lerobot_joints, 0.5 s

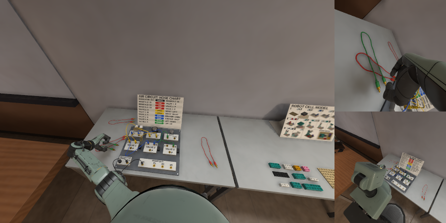R joints -59 38 51 -45 -77 43, 552 489 72, 15 -39 -91, 97 25 5, 11, tips 22 35 129, 23 78 130, 8 52 90, -13 48 80. Torso joints 755. Base. Head 3 44. Camera 112 5 889, 72 4 -70, 5 -100 0
{"j1.pos": -58.7, "j2.pos": 38.3, "j3.pos": 50.9, "j4.pos": -44.8, "j5.pos": -76.7, "j6.pos": 42.5, "grip.pos": 9, "thumb_x.pos": 22.0, "thumb_y.pos": 35.0, "thumb_z.pos": 128.8, "index_x.pos": 23.5, "index_y.pos": 77.7, "index_z.pos": 130.4, "middle_x.pos": 7.7, "middle_y.pos": 52.2, "middle_z.pos": 89.7, "ring_x.pos": -13.1, "ring_y.pos": 48.5, "ring_z.pos": 79.7, "t1.pos": 755.0, "forward.pos": 0.0, "left.pos": 0.0, "turn_left.pos": 0.0, "pan.pos": 3.0, "tilt.pos": 44.1}

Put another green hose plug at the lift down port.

{"j1.pos": -58.7, "j2.pos": 38.7, "j3.pos": 46.9, "j4.pos": -45.3, "j5.pos": -73.5, "j6.pos": 45.5, "grip.pos": 9, "thumb_x.pos": 22.2, "thumb_y.pos": 35.5, "thumb_z.pos": 128.3, "index_x.pos": 23.6, "index_y.pos": 78.2, "index_z.pos": 130.3, "middle_x.pos": 7.7, "middle_y.pos": 52.2, "middle_z.pos": 89.8, "ring_x.pos": -13.9, "ring_y.pos": 48.4, "ring_z.pos": 80.3, "t1.pos": 755.0, "forward.pos": 0.0, "left.pos": 0.0, "turn_left.pos": 0.0, "pan.pos": 3.0, "tilt.pos": 44.1}
